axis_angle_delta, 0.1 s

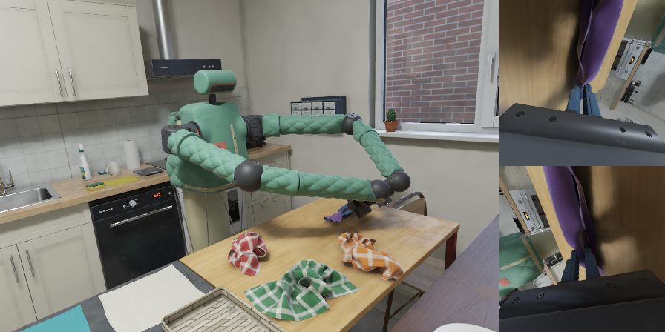R 719 193 167, -79 0 -61, 61 0 -79, 12. L 723 348 167, -79 0 -62, -62 0 79, 7. Base. Camera 1498 -898 707, -77 60 -23, 63 78 -8

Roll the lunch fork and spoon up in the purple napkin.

right position: 1.4 0.1 -0.2; rotation: 0.16 -0.80 0.58 0.1; gripper: 0.6
left position: 1.4 0.1 -0.2; rotation: 0.87 -0.37 0.33 0.4; gripper: 0.5
base: 0.0 0.0 0.0
